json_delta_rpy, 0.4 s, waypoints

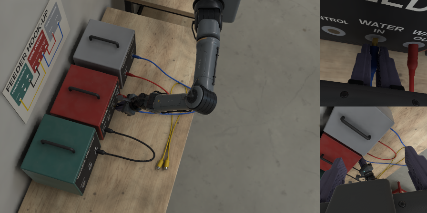R 453 60 552, 2 13 -99, -81 -57 -9, 94. L 415 448 86, 64 -17 -75, -24 -97 2, 14. Base. Camera 206 1256 1913, 1 -41 -91, -100 -6 2

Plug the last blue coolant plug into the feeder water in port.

{"right": {"position": {"x": 0.9, "y": -0.2, "z": 0.4}}, "left": {"position": {"x": 13.5, "y": -3.9, "z": 1.0}, "rotation": {"roll": 0.0, "pitch": -0.3, "yaw": 0.1}, "grip": 0.00}, "base": {"forward": 0.2, "left": 0.0, "turn_left": 0.0}}
